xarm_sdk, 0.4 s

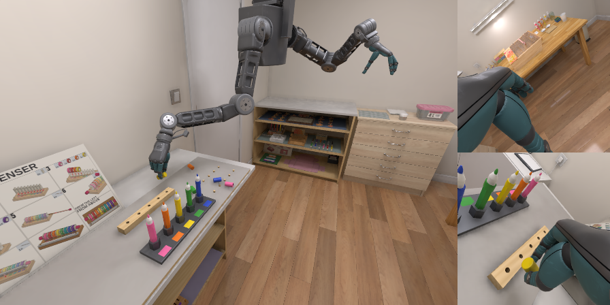R -81 -746 114, -9 -6 -99, 44 -90 1, 5, tips 14 33 124, 17 62 125, 6 44 64, -10 42 56. L 543 168 477, 0 0 -100, -100 0 0, 96, tips 15 12 123, 21 -106 124, 4 -106 125, -13 -107 122. Base. Camera 587 -1180 570, -53 73 -43, 81 59 -1
right.set_servo_cartesian([-80.8, -746.1, 114.4, 179.2, 6.4, 26.2])
right.set_gripper_position(42)
right.move_thumb(14.4, 33.3, 124.1)
right.move_index(16.8, 62.4, 125.3)
right.move_middle(6.4, 43.7, 63.9)
right.move_ring(-10.0, 42.2, 56.2)
left.set_servo_cartesian([543.1, 167.9, 477.3, -180.0, 0.0, -90.0])
left.set_gripper_position(850)
left.move_thumb(15.1, 12.0, 123.1)
left.move_index(21.1, -105.7, 124.2)
left.move_middle(4.0, -106.2, 125.3)
left.move_ring(-12.5, -106.9, 121.5)
base.move(0.0, 0.0, 0.0)

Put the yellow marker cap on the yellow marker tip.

right.set_servo_cartesian([-16.9, -775.8, 152.9, 179.5, -20.4, 13.3])
right.set_gripper_position(0)
right.move_thumb(19.5, 63.4, 111.0)
right.move_index(20.7, 32.6, 111.3)
right.move_middle(6.4, 44.7, 62.8)
right.move_ring(-10.0, 43.2, 55.2)
left.set_servo_cartesian([543.0, 168.0, 477.2, -180.0, 0.0, -89.9])
base.move(0.0, -0.1, 0.0)
